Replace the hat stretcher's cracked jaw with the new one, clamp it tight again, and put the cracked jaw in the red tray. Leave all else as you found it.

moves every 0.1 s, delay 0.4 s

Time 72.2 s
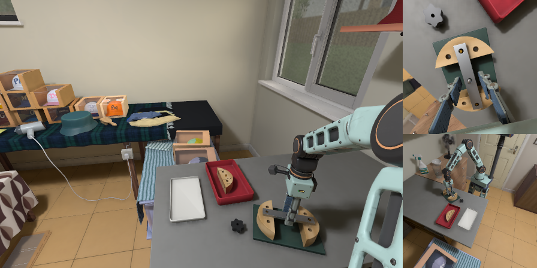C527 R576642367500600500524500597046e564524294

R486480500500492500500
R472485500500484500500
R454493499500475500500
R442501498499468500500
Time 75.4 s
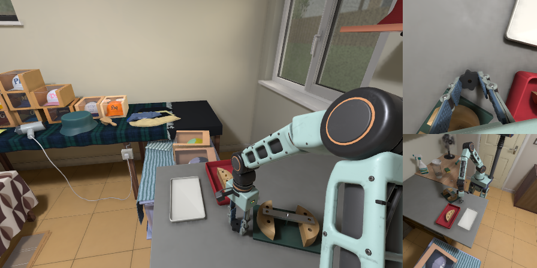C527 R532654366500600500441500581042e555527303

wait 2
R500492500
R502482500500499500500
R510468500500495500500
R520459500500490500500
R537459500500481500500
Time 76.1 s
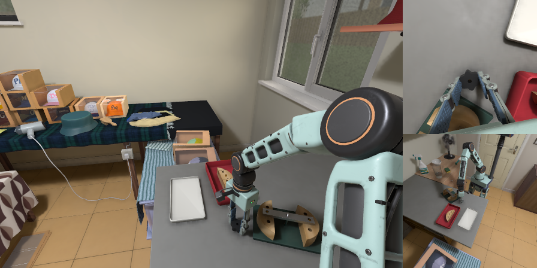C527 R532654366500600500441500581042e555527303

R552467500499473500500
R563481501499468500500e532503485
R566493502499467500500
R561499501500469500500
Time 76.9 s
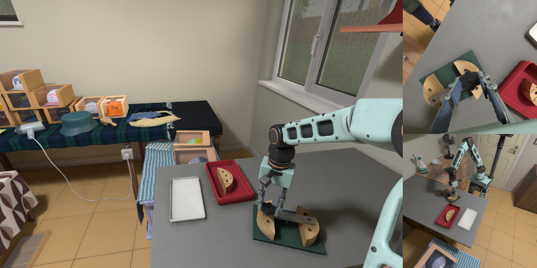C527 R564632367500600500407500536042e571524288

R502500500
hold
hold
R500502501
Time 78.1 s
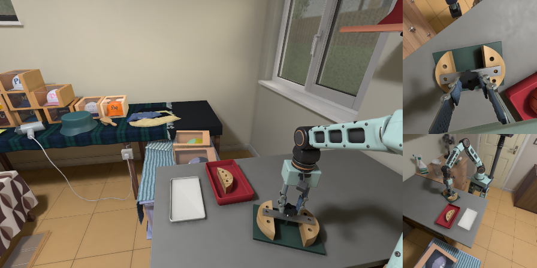C527 R576636368500600500401500514042e578528288

hold
R501502501500511501500
R501502501500524501500
R501502500500540501500
R501502500500553501500
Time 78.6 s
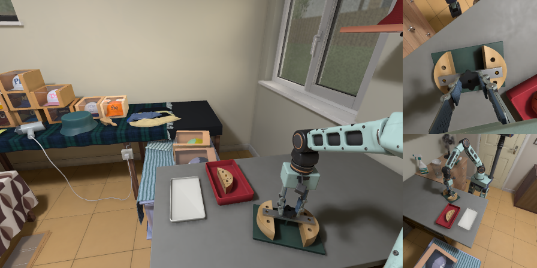C527 R576637368501600500401501514042e578528289

R501502500501559501500
R501502500501561500500
R501502500501561500500
R500502499501561500500
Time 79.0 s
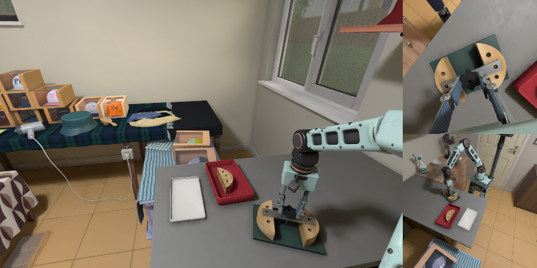C527 R577637368500600500423501563042e573526290

R500502499501560500500
R500501499501561500500
R500501499501561499500
R499501499501561499500
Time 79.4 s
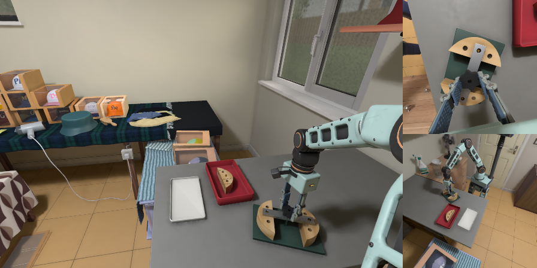C527 R577637367500600499501501600042e566524292

R499501500501560499500
R499501500501560499500
R499501500501560498500
R499501500500560498500
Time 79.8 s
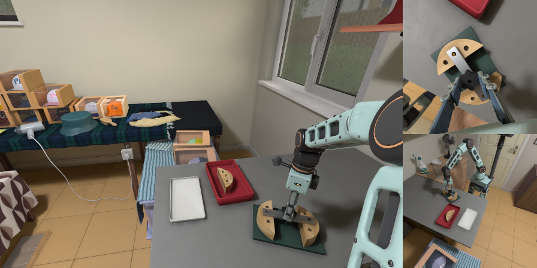C527 R576637367499600499571501570042e560522294

R499501500500560499500
R499501500500561499500
R499501501499559499500
R499501501499559499500
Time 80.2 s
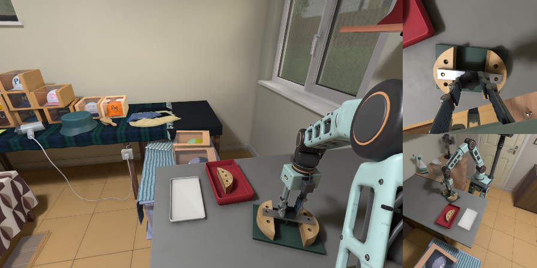C527 R576637367499600500598501479042e555522295

R499501501499560499500e489501505
R499501501499560499500
R500501501499560500500
R500501501499560500500
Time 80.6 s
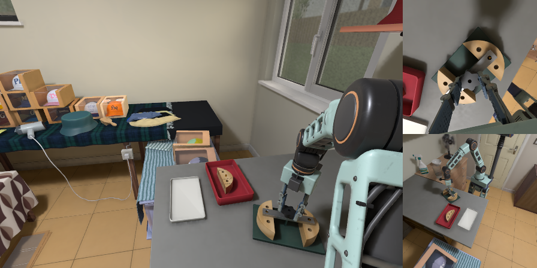C527 R576637367499600501544501410042e549521297

R500501501499559500500
R500501501499560501500
R500501501499560501500
R501501501500560501500
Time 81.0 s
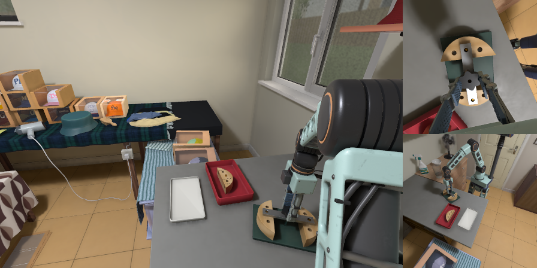C527 R576637367500600501469501405042e544522299

R501501501500559501500
R501501500500558501500
R501501500501549501500
R501501500501537501500e489505506
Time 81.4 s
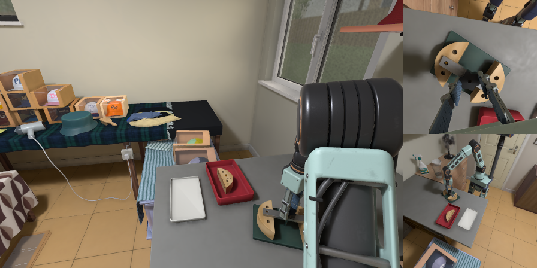C527 R576638367501600500403501475042e538523302

R501501500501520501500
R500501500501507501500
hold
hold
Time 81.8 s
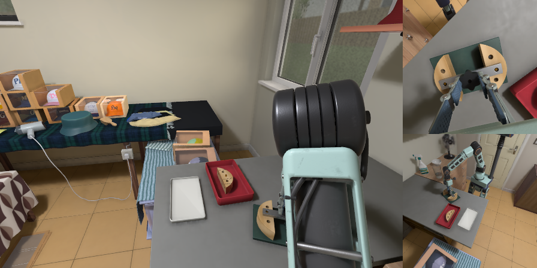C527 R577638367501600499411501546042e532525304

R500501500501500501518
Re499500501
hold
hold
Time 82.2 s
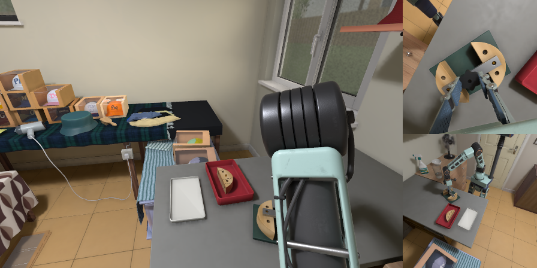C527 R577637367501600499414501552042e531525305

hold
hold
R500499501500496500500e497501501
R500499500500476500500
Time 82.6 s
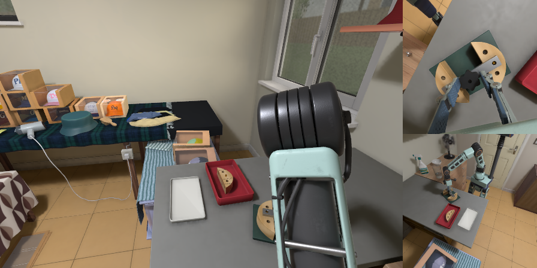C527 R577638367500600500414500552060e531525305

R500500500500456500500
R501500499500447500500
R500500499500445500500
R499500499500444500500
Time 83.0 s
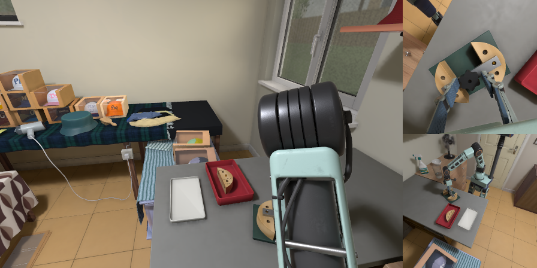C527 R577638367500600500407500538060e531525305

R500499500500444500500
R501500500500445500500
R500500500500444500500
R500500500500444500500
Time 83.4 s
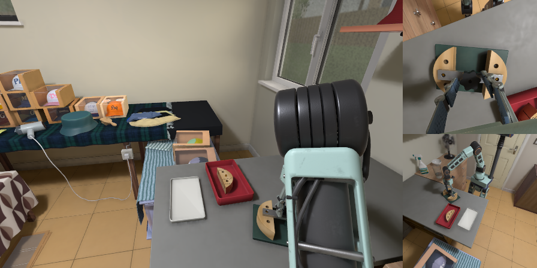C527 R576638367500600500405500469060e537523302

R500500500500444500500
R500500500500444500500
R500500500500444500500
R500500500500445500500
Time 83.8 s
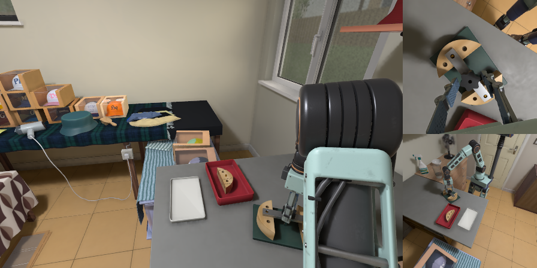C527 R576638367500600500468500405060e542522300

R500500500500444500500
R500500500500444500500
R500500500500444500500
R500499500500445500500
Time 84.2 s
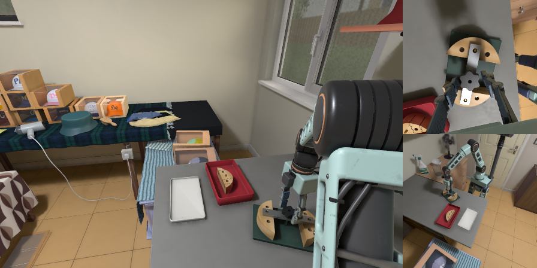C527 R576638367500600500539500408060e547522298

R500499500500444500500
R500500500500445500500
R500501500500445500500
R500500500500444500500
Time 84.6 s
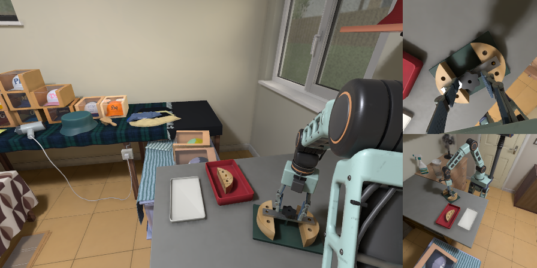C527 R576637367500600500595500467060e552521296

R500500500500444500500
R500500500500445499500
R500500500500447500500
R500500500499453500500
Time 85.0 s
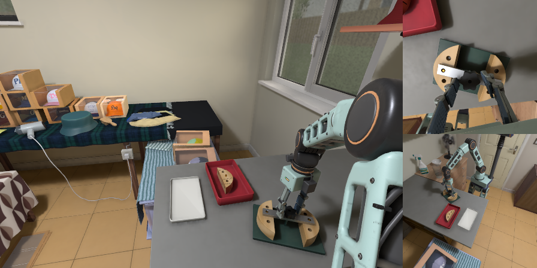C527 R576637367500600500582500557060e557522294

R501500500500464500460
R500501500500480500460
R500500500500493500460
R499500500500499500460
